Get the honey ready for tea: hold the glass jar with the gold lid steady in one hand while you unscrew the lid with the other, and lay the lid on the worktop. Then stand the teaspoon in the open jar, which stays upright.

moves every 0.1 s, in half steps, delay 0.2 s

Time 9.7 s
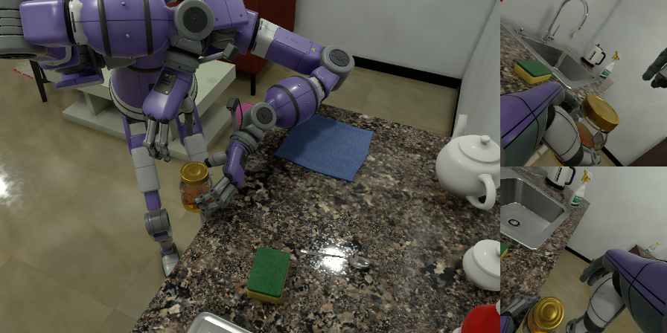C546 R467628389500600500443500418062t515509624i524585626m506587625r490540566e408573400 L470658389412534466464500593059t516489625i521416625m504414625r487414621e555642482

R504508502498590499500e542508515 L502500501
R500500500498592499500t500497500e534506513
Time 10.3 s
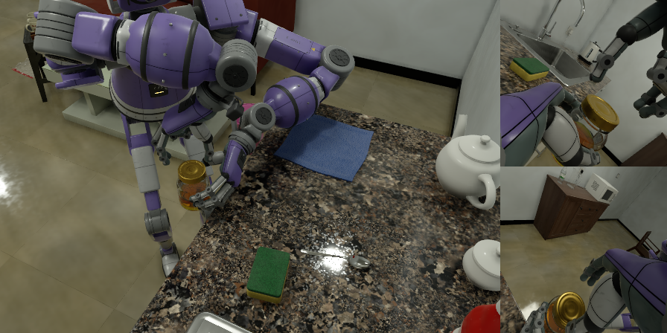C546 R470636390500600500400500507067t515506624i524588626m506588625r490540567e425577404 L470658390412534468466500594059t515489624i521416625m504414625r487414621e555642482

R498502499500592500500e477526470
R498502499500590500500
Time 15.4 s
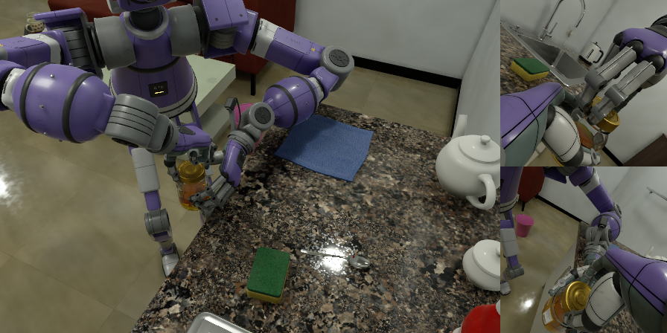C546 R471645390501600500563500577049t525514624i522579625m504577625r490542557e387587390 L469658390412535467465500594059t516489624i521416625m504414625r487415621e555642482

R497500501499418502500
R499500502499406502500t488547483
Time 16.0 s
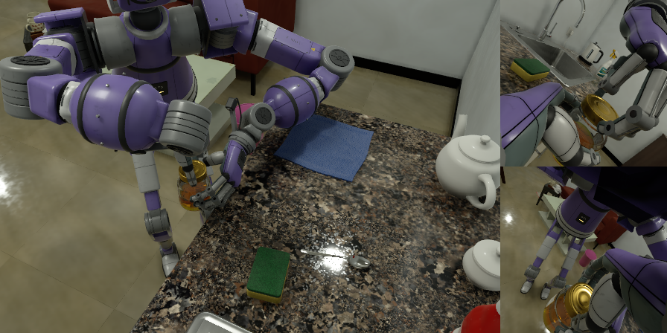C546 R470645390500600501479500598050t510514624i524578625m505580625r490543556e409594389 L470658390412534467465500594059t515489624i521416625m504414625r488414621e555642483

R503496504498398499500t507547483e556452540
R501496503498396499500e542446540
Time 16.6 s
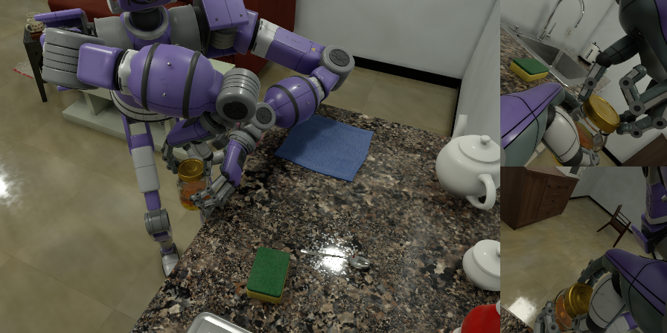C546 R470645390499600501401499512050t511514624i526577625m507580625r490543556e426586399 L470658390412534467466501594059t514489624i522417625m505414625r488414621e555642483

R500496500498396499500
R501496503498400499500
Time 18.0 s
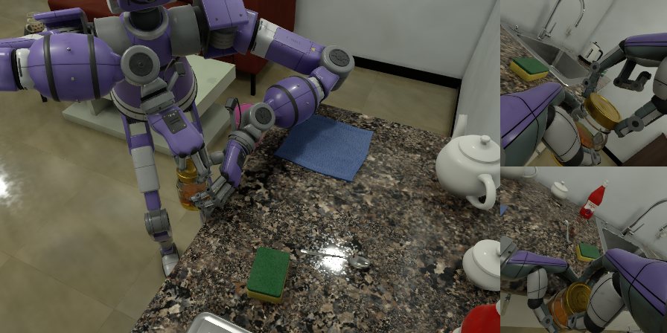C546 R471644390499600500580501439050t516513624i525578625m507579625r490543556e377589391 L470658390412535468465500594059t516490624i520416625m504414625r487415621e555642482

R500494500501450498500 Lt503452485i500528495r501508500
R501492503502472496500
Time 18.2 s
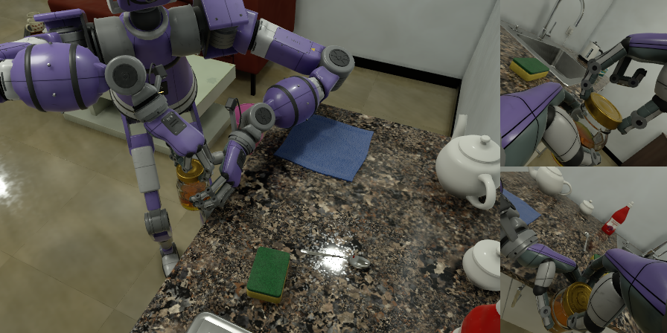C546 R470644390499600500590501457050t516513624i525578625m507579625r490543556e375591390 L469658390412535468466500594059t516490624i520416625m504414625r487415621e555642482

R499490502501490498500
R499492502
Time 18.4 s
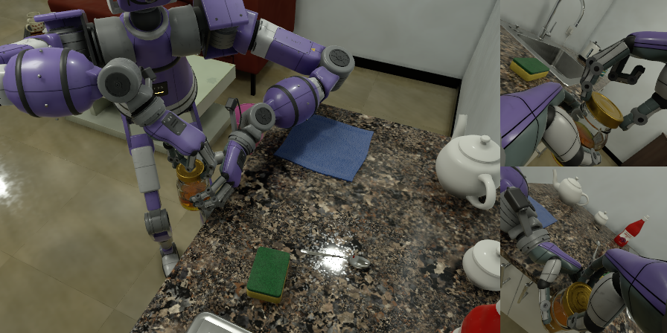C546 R471643390500600500596500472050t516513624i525578625m507579625r490543556e372594390 L470658390412535468466500594059t516489624i520416625m504414625r487415621e555642482

hold
hold
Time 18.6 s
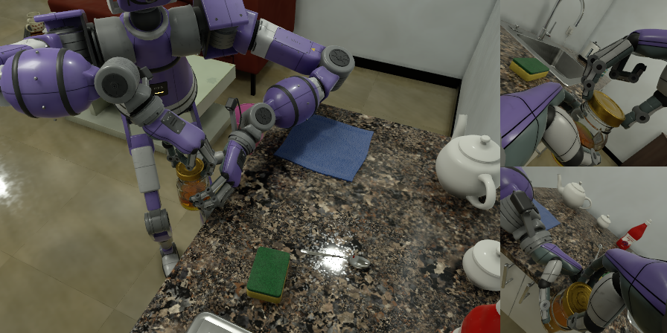C546 R470642390500600500596500473050t516513624i525578625m507579625r490543556e372594390 L470658390412535468466500594059t516489624i520416625m504414625r487415621e555642482

Lt502452485
R500496500
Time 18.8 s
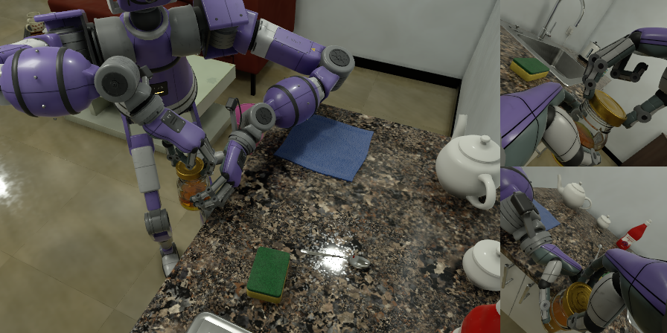C546 R471642390500600500596500473050t516513624i525578625m507579625r490543556e372594390 L470658390412534468466500594059t516489624i520416625m504414625r487415621e555642482

R501480498500502500500
R501464489500506500500
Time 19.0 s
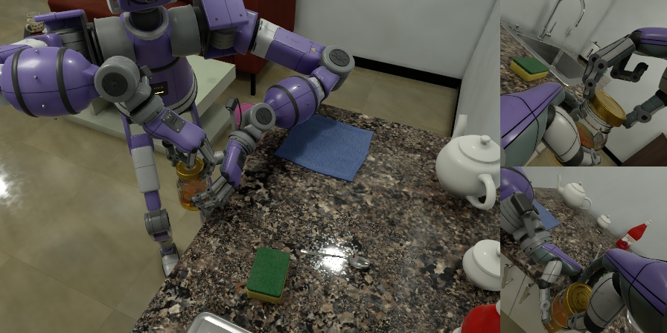C546 R470642390500600500596500473050t516513624i525578625m507579625r490543556e372594390 L470658390412534468466500594059t516489624i520416625m504414625r487415621e555642482

R504470462500516500500e504482505
R507486431500530500500e511488501 L501498498
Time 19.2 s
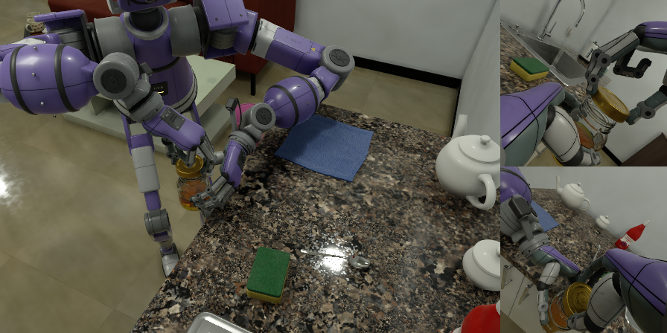C546 R471639390500600500596500472050t516513624i525578625m507579625r490543556e372593391 L470658390412534468466500594059t516489624i520416625m504414625r487415621e555642482

R508498407500540500500e517494498 L512498490500494500500
R509508396500546500500e525498495 L523496483500490500500
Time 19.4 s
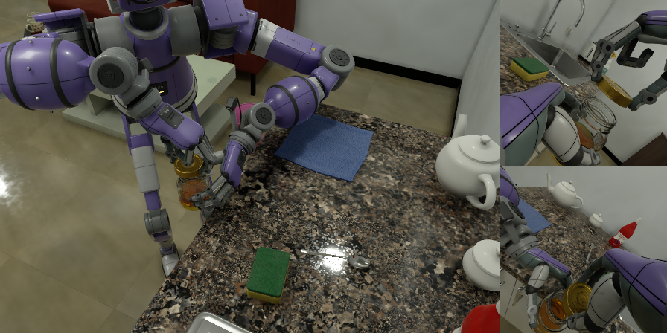C546 R471636385500600500594500465050t516513624i525578625m507579625r490543556e373591391 L470658390412534468466500594059t516489624i520416625m504414625r487415621e555642482

R508530398498544499500e531506492 L534494475498484499500
R509552405498542499500 L544492467498480499500e500500500
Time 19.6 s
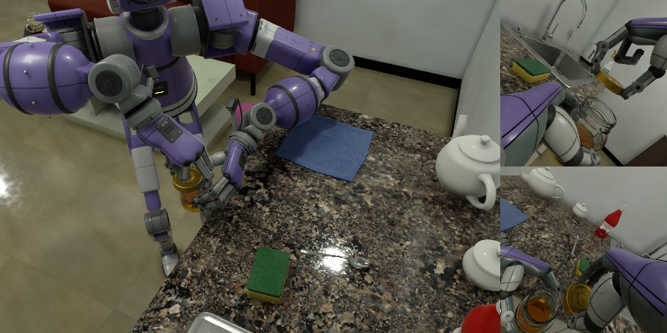C546 R472637374500600500587500451050t516513624i525578625m507579625r490543556e375590391 L471658389413534465463500593059t516489624i520416625m504414625r487415621e555642482

R508568416498538499500 L549494462498480499500e499498497
R506580424498534499500 L551498459498480499500e499502497
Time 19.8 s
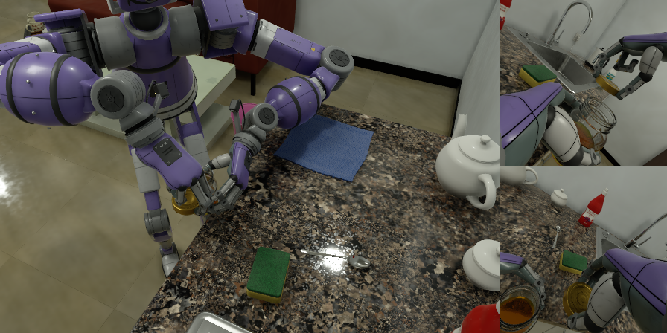C546 R473640363500600500578500437050t516513624i525578625m507579625r490543556e378591390 L475657385415534460457501590059t516489624i520416625m504414625r487415621e555642483

R506584436498528499500 L543510466500484500500t501452485e496510498
R506580449498522499500 L531522475500490500500e497512501
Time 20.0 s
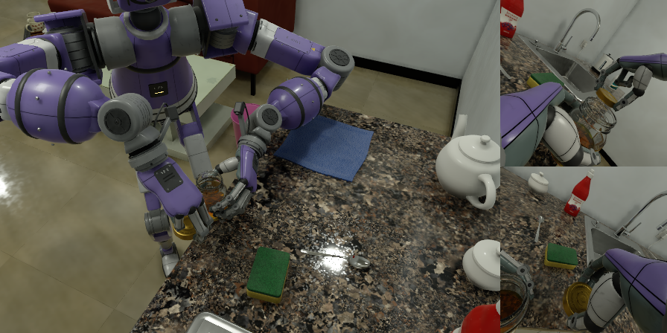C546 R474648355500600501569500427050t516513624i525578625m507579625r490543556e382593388 L481657381418534453451501587059t516489624i520416625m504414625r487415621e555642482

R502572470498514499500 L522524484
R500564487498506499500 L515520488
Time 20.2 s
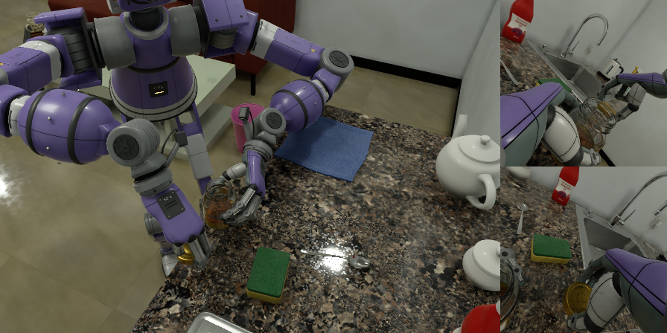C546 R474657348500600501561500421050t516513624i525578625m507579625r490543556e385597387 L485659377421534449446501584059t515489624i520416625m504414625r487415621e555643482

R500550496 L507510495
R500538500t502538490i497481497m499481495 L503504499t502463491i500521497m501512498r501506500
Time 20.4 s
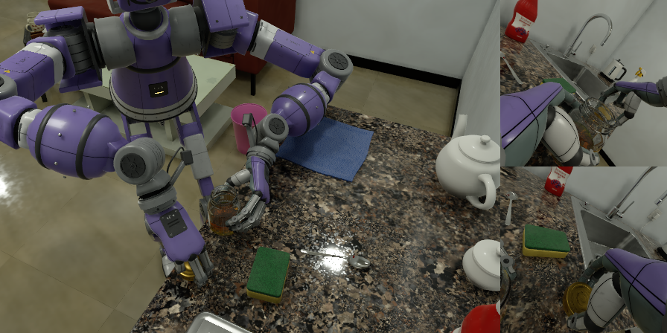C546 R474664345500600500558500418050t516513624i525578625m507579625r490543556e388601386 L487661376422534448445501584059t514489624i520416625m504414625r487414622e555644482

R501520503500500500500t500514499i499494500m500493499 L502504501t500487499i500507500m500504500r500502500
Rt500499500i500501500m500501500 Lt499500500i500499500m500499500r500499500
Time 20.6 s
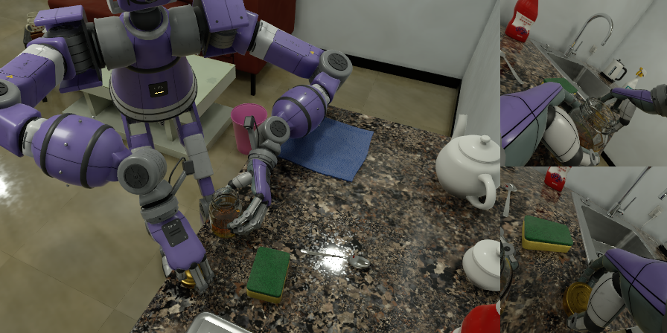C546 R474669345500600500558500418050t516513624i525578625m507579625r490543556e389604385 L488662375421534448446501584059t514489624i520416625m504414625r487414622e554645482

R500502500t500499500i500501500 Lt499501500m500499500r500498500
Rt500499500i500502500m500502500 Lt499501500i500499500m500498500r500498500
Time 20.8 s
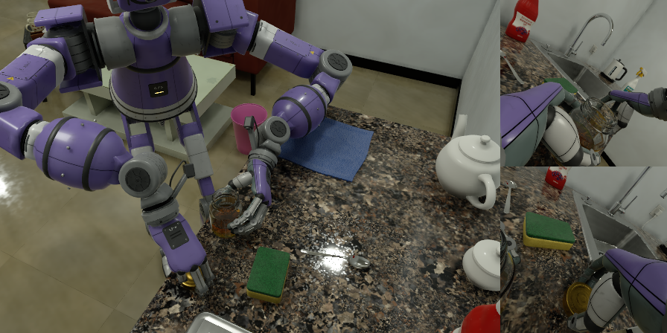C546 R474670345500600500558500418052t516511625i525578626m506579625r490543556e389605385 L488662375422534448445501584062t515491624i521415626m504413625r487414622e554645482

Rt500499500i500502500m500502500 Lt499501500i500498500m500498500r500497500
Rt500495499i500506500m500506500r500499502 Lt499505500i500495500m500494500r500495500
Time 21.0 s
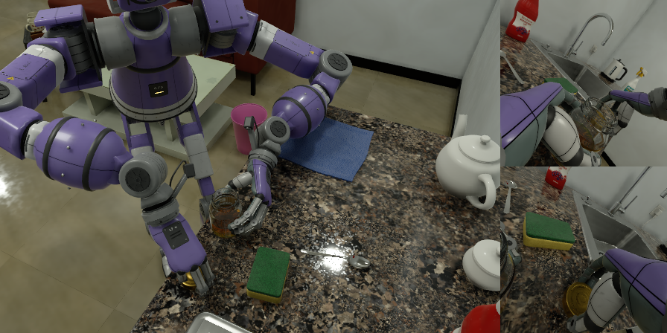C546 R474670345500600500558500418054t516511625i525579626m506581625r490543556e389605385 L488662375422534448445501584064t515492624i521414625m504412625r487413622e554645482

Rt500490499i499512499m500513500r500499505 Lt500511500i500488500m500490500r500490500
Rt499490499i499514499m500514500r500499505 Lt500511500i500488500m500489500r500489500
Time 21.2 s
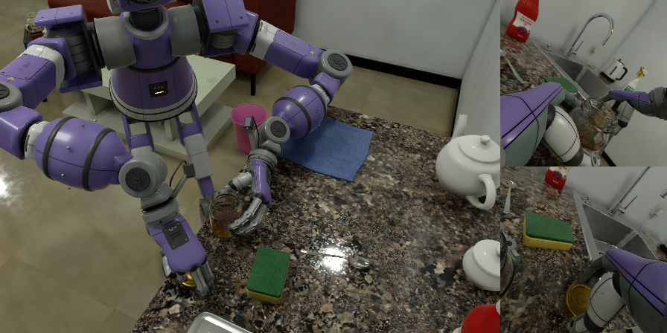C546 R474670345500600500558500418056t516510625i525580626m506582625r490543556e389605385 L488662375422534448445501584066t514493624i521413625m504411625r487411622e554645482

Rt499497500i498510499m500513499r500499505 Lt501507500i500494500m500494500r500493500
Rt499502500i499500500m500509499r500499505 Lt501501500i500501500m500499500r500499500
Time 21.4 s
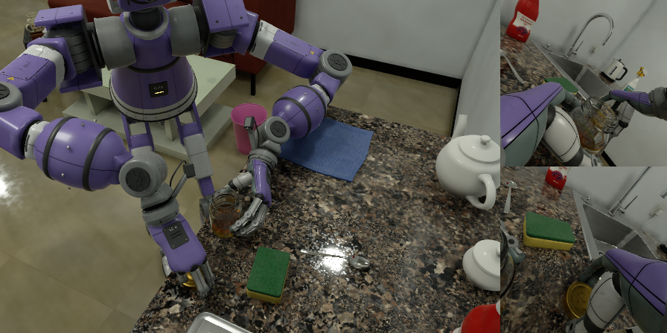C546 R474670345500600500558500418069t516504624i525588625m506588625r490542559e389605385 L488662375422534448445501584079t514499624i521405626m504404625r487405622e554645482

Ri500495501m500505500r500499505 Li500503500m500503500r500503500
Rt500502501m500501501 Lm500504500
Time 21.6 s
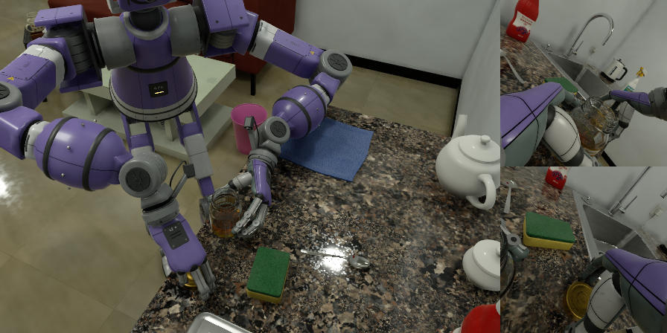C546 R474670345500600500558500418078t515502624i524594625m506596625r490541562e389605385 L488662375422534448445501584088t515504624i521401626m504400625r487400622e554645482

Rm500495501
hold
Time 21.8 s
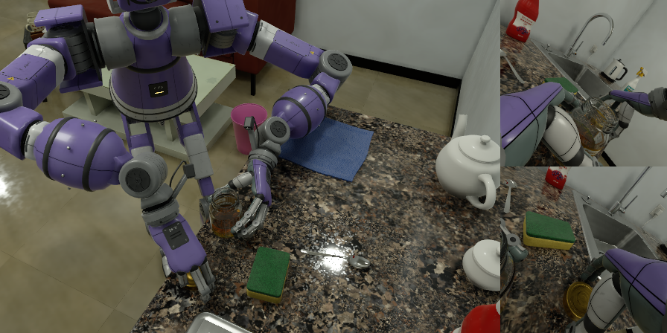C546 R474671345500600500558500418076t515503624i524591625m507599624r490540565e389605385 L488662375422534448445501584085t515503624i521404626m504402625r487402622e554645482

R500498500t500499500i500501500m500495500 L502498501t500503500i500497500m500497500r500497500
R500488500m500495500 L511492506
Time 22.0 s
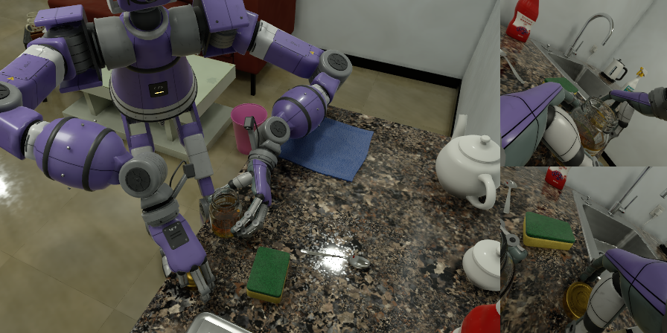C546 R474670345500600500558500418074t515504625i524589626m506597625r490540566e389605385 L488662375422534448445501584083t515502624i521404626m504404625r487403622e554645482

R500472500t501511500i499495500m500494500r500500499 L520486513
R500456500t501523499i499489500m500490500r500500497 L528480519
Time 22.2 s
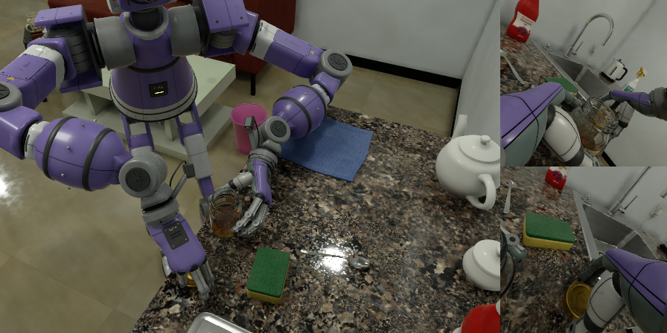C546 R474670345500600500558500418073t515504625i524589626m506594625r490540566e389605385 L488662375422534448445501584086t515504624i521402626m504403626r487402622e554645482

R502446501t500498500i500502500m500499500r500500501 L536474526
R500446500r500500501 L543470529
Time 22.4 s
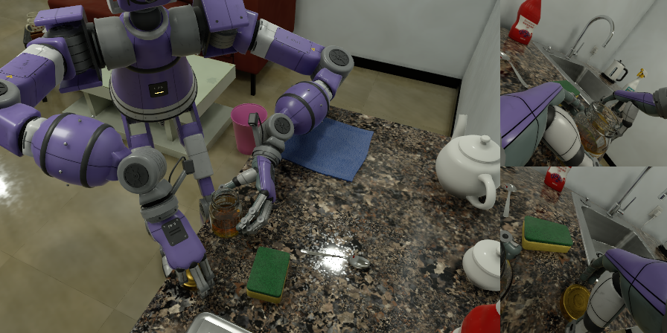C546 R474667345500600500558500418066t515508625i523587626m506590625r490540565e388604385 L491660377422534448445501584089t515505624i521401626m504401625r487400622e555643484

R500452500 L545468530
R500472500 L542472528
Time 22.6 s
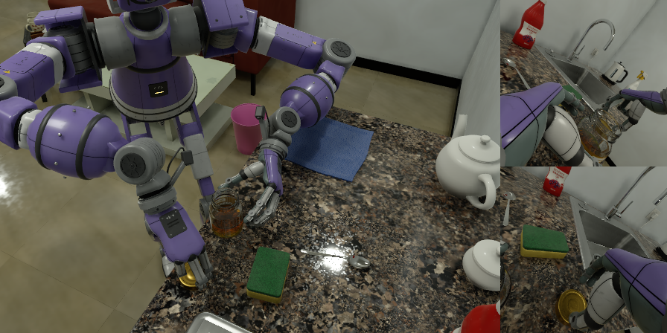C546 R474661345500600500558500418058t515514625i523586626m506588625r490540565e388602386 L495657380422535448445501584089t515506624i521401626m504401625r487400622e557640488

R500490500 L535478523
L520488513
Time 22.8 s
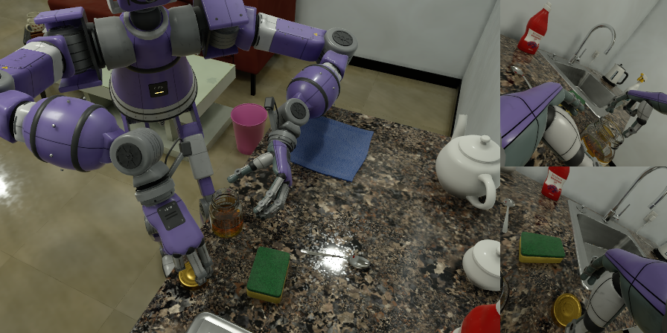C546 R474656345500600500558500418071t515504625i524591626m506590625r490540566e388599386 L500654383422534448445501584089t515506624i521401626m504401625r487400622e559635493

hold
hold
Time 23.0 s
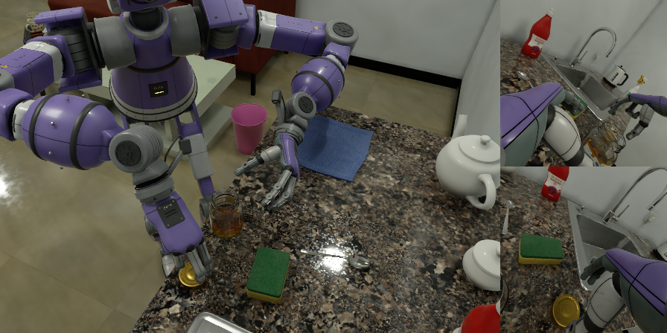C546 R474655345500600500558500418072t515503625i524591626m506590625r490540566e388599386 L504652385422534448445501584089t515506624i521401626m504401625r487400622e559631497

hold
Lm500501500
Lt500502500i499498500m500514498r500508500
Lt500504500i497496499m500541483r501535493
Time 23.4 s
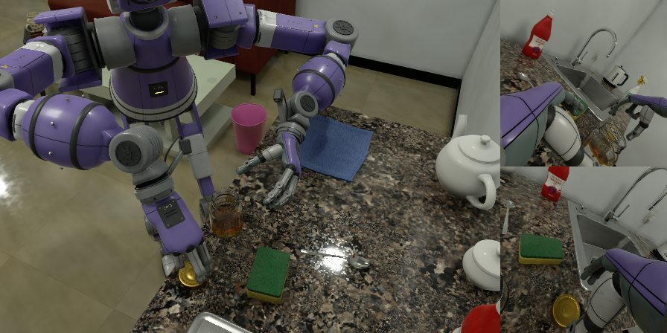C546 R474656345500600500558500418073t515503625i524591626m506590625r490540566e388599386 L504652385422534448445501584089t515506624i521401626m504401625r487400622e559630498

Lt500506499i495494498m502552461r502555471
Lm502538454r502549453
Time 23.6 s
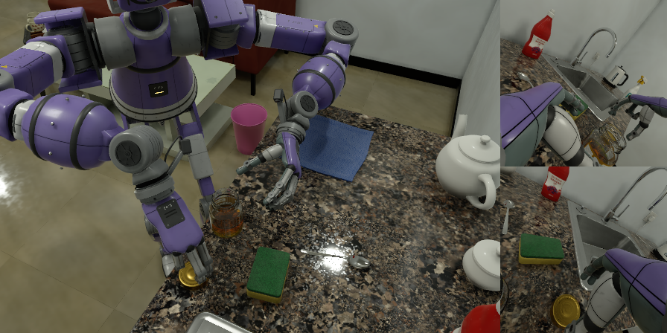C546 R474656345500600500558500418073t515503625i524591626m506590625r490540566e388599386 L504652385422534448445501584089t515506624i521400626m504404625r487402622e559630498

Lm502517466r502526453
hold
